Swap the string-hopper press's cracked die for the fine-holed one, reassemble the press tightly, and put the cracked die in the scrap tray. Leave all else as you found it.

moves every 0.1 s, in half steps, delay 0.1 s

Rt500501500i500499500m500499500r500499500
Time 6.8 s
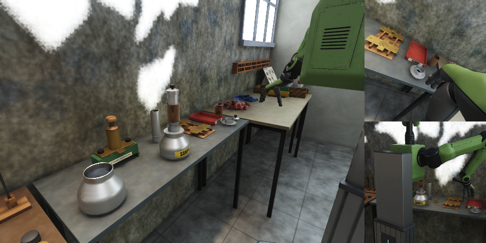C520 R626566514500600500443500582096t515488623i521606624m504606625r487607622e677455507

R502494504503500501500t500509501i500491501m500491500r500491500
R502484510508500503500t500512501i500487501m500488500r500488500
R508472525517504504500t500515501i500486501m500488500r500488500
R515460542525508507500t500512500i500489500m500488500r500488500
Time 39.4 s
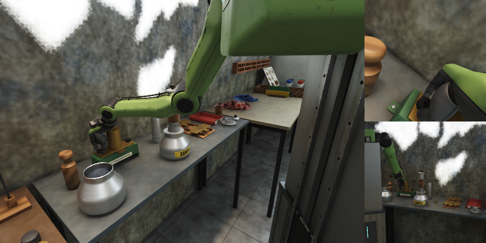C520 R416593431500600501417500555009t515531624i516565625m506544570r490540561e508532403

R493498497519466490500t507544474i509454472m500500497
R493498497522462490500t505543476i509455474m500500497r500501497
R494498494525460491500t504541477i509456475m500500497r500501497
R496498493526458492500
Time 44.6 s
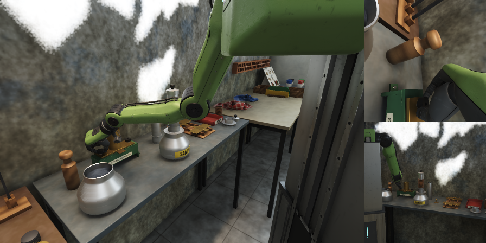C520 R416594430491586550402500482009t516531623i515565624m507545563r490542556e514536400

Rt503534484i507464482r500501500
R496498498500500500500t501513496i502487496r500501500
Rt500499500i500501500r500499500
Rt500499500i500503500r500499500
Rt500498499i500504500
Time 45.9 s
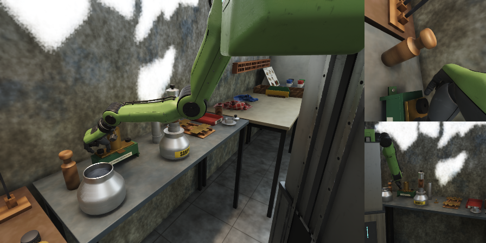C520 R415593430498591541400500495033t515514624i515580625m506544573r490540565e511535401

R495498511474538500500m500500501
R496498512473540503500
R495496515476540507500
R497496517477538505500
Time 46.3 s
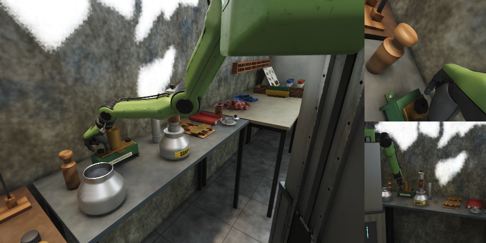C520 R415593432505597525402500520034t515513624i515580625m506544574r490540566e507533402

R495498515480534506500
R499500513484528505500
R498498508491518504500
hold
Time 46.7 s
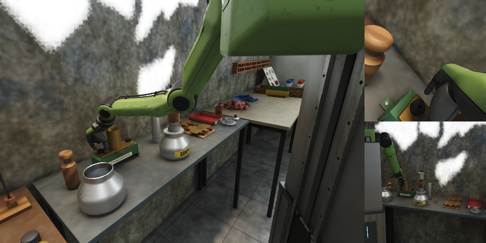C520 R414593434505599511409500542034t515513624i515580625m506544574r490540566e505531404

hold
hold
R495502503
R488502508
R483502511
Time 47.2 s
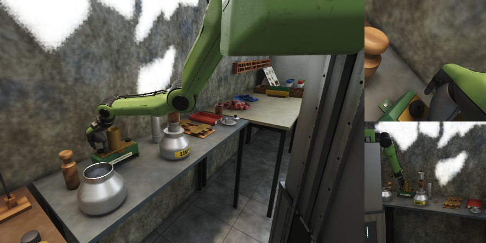C520 R413593435505599510410500544034t515513624i515580625m506544574r490540566e503530404

R483500514
R478498514
R476498514t501505500
R470498505t502508500
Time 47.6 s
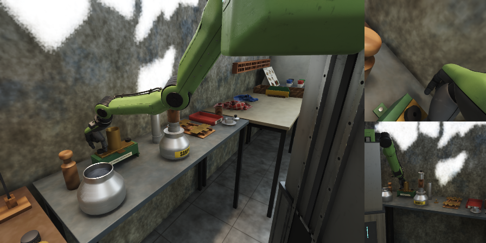C520 R410593437505599511410500544039t513508624i515580625m506544574r490540566e499528404

R470498494498498501500t504509501
R472498480497498502500t507510501
R481498472497498502500t509507501
R495498467t512503501
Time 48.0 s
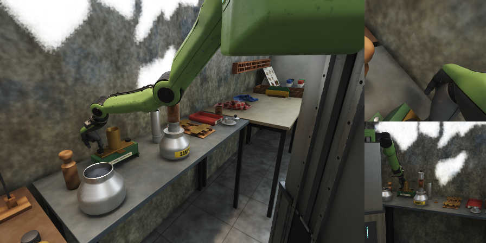C520 R405593437505599510410500543031t508516624i515580625m506544574r490540566e493524404

R512500471497500499500t510498501
R523500480t502496500
R527500490t498495500
R526500500t496496499
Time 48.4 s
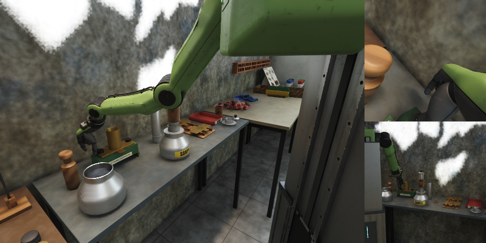C520 R406593431504600508409501542029t520518625i515580625m506544574r490540566e496527401

R524502508503502501500t495496500
R521502517504502499500t494495500
R516500525t492496500
R506500532503502498500t491499499
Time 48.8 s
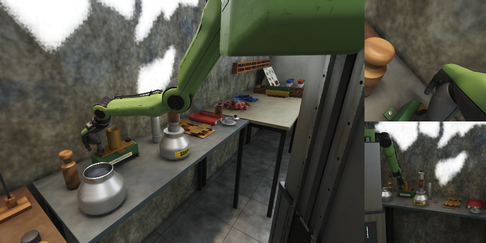C520 R410593432504600509410500543034t520513625i515580625m506544574r490540566e502530403

R492500532t492502499
R478500522t496503499
R474500512t499503500
R474498500t501503500
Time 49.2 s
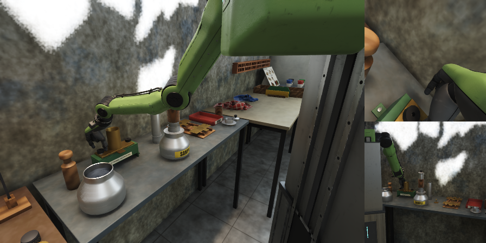C520 R410593438505599511410500544036t510511624i515580625m506544574r490540566e499528405

R473498492498498501500t504503501
R478498481497498502500t506504501
R482498473497498502500t510504501
R495500467t512501501
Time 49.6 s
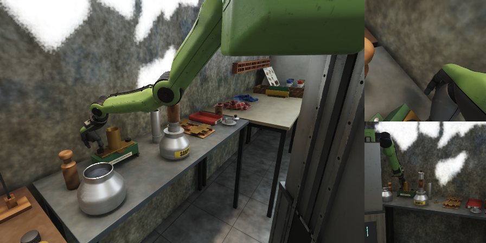C520 R405593437504599510410500543033t505514623i515580625m506544574r490540566e493525404

R511502469497500499500t513497501
R525504476t509494501
R531502489t504493501
R530500502t498497500
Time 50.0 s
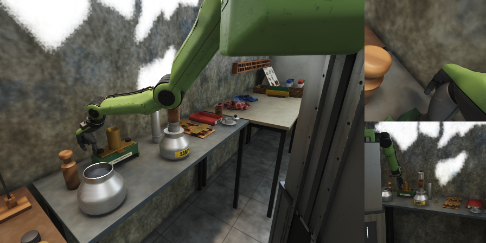C520 R405593431504600508409500542031t519516624i515580625m506544574r490540566e496527401

R525500510502502499500t495498500
R520500516503502498500t494499499
R513500523504502499500t492500499
R504500528t492501499
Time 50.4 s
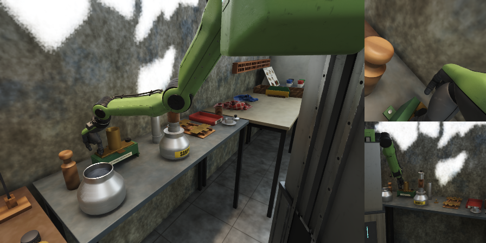C520 R411593432504599509410500543035t520512625i515580625m506544574r490540566e502530403

R493500529503502501500t492504500
R479498523502500499500t495505500
R473500513t498505500
R472498502t501504500
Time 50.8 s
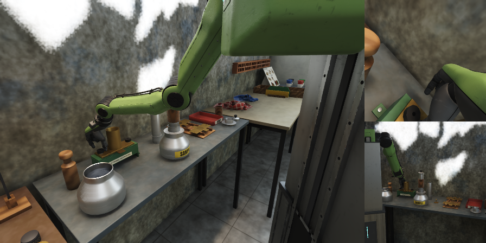C520 R410593438505599511410500544036t510511624i515580625m506544574r490540566e498527405

R472498490498498501500t504504500
R478498481497498502500t505503500
R485498474497498502500t508502501
R499502469t510499501
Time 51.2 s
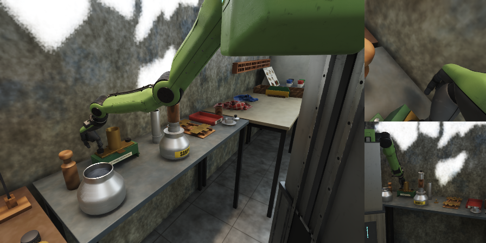C520 R405593437504599510410500543030t507517623i515580625m506544574r490540566e493525404

R512502471497500499500t510495501
R523504477t508492501
R531504489t504491501
R529500500t499495500
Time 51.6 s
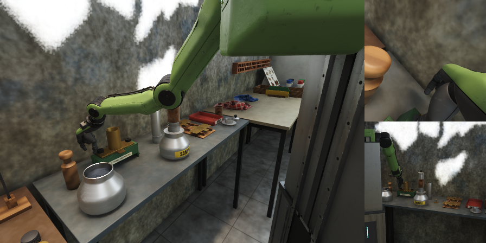C520 R406593431504600508409500542031t520516624i515580625m506544574r490540566e498528402

R527500508502502499500t496496500
R518500517503502501500t495498500
R513500523504502499500t494499500
R503500527t493501500
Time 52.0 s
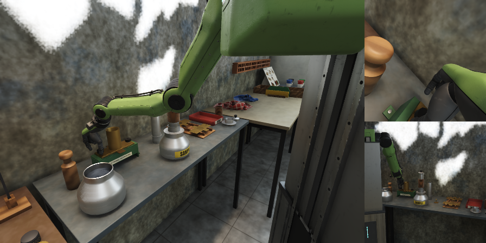C520 R411593433504599509410499543037t520510625i515580625m506544574r490540566e502530403

R493500529503502498500t493503500
R479500523t495505500
R473500513500500500500t498505500
R471498500t500505500
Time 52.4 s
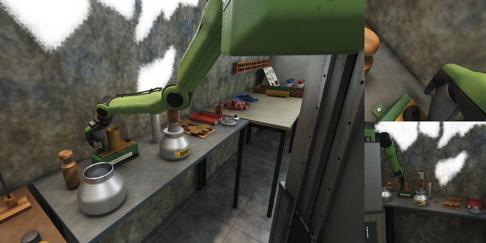C520 R410593438505599511410500544037t511509624i515580625m506544574r490540566e498527405

R472496490498498501500t503506500
R477498479497498502500t506505500
R482498473497498502500t509505500
R496500469496498501500t512501501
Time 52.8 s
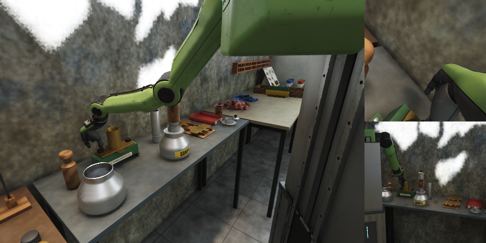C520 R405593437504599510410500543031t506516624i515580625m506544574r490540566e494525404

R511502469t511496501
R522502476t508493501
R530502487t504492500
R527500501t498495500
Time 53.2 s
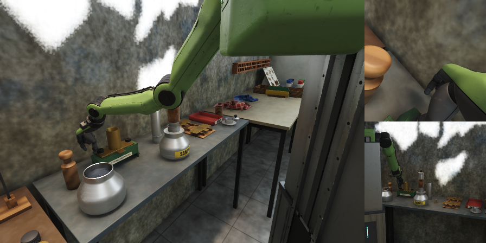C520 R406593431504600508409501542029t519517624i515580625m506544574r490540566e496527402

R525502510502502499500t496496500
R520500516503502501500t494498500
R517500522504502499500t493499500
R517502518t492501500
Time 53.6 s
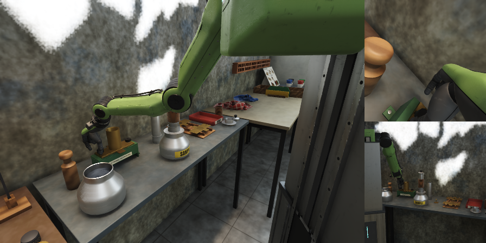C520 R411593433504599510410500543036t520511624i515580625m506544574r490540566e503530403

R515502509t493503500
R510502501
Rt501501500
hold
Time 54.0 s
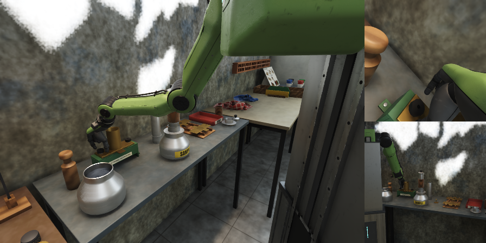C520 R414593435504599510410499543034t512512624i515580625m506544574r490540566e505531404

R500500500
R500500500
Rt501500500
R501500502
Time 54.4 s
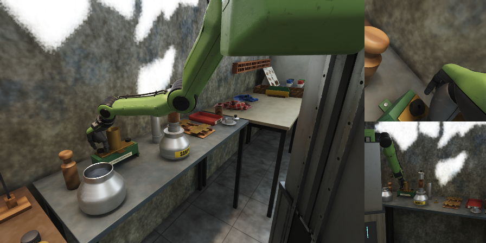C520 R414593434504599511410499543034t514513624i515580625m506544574r490540566e505531404

hold
hold
R500500500500500500500
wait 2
R493500504
R486500507
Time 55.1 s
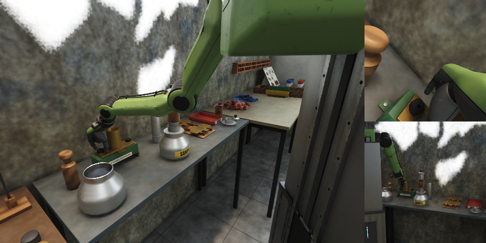C520 R414593435504599511410499543034t515513624i515580625m506544574r490540566e504531404

R483500511
R486500514
R479498516500500500500t501502500
R476498514t501505500
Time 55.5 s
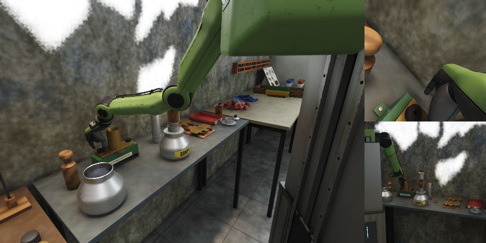C520 R411593437505599511410499544038t514509624i515580625m506544574r490540566e501529405

R471498503t501507500
R470498494498498501500t503508500
R475498480497498502500t506508500
R481496472t509508500
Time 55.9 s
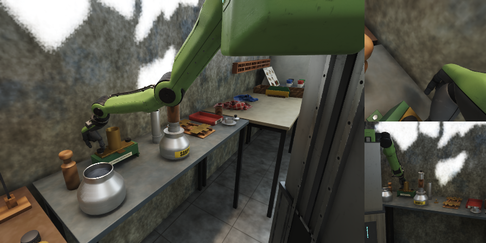C520 R406593438505599511410500543035t508512624i515580625m506544574r490540566e495525404

R494498466496500501500t512503501
R511502469497500499500t511497501
R525504479t507494501
R528500491t499495500
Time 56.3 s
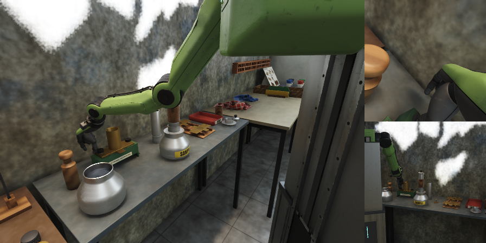C520 R405593431504600508409500541028t520519624i515580625m506544574r490540566e494526402

R527500501t496495500
R526500507502502499500t495495500
R523502516503502498500t493494500
R516502525504502499500t491495500
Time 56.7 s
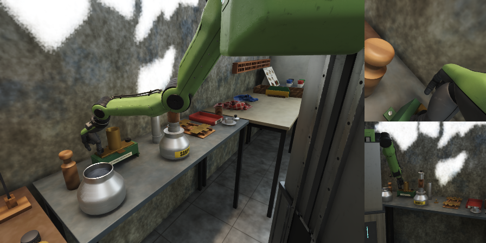C520 R410593431504600509409500543033t522514624i515580625m506544574r490540566e501530402

R505500530t490499500
R493500529502502499500t492502500
R480500520t498503500
R474500512t502503500
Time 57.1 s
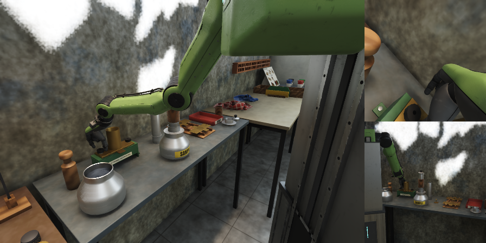C520 R411593438505599511410500544036t511511624i515580625m506544574r490540566e501529405

R472498502500498500500
R473496492498498501500t505503500
R477498479497498502500t507505500
R481498472497498502500t510505501
